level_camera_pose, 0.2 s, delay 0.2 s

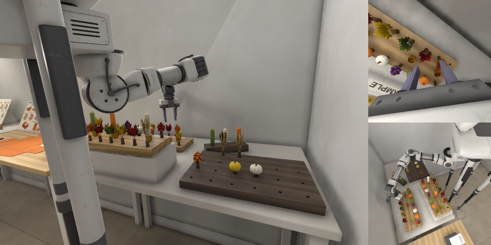R -94 232 1085, 0 100 0, 93 0 37, 52. Base. Camera 382, -1 23 97, 100 5 0
R476558521500600500593500537052 B500500500

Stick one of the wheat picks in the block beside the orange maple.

R493548505500600500593500537052
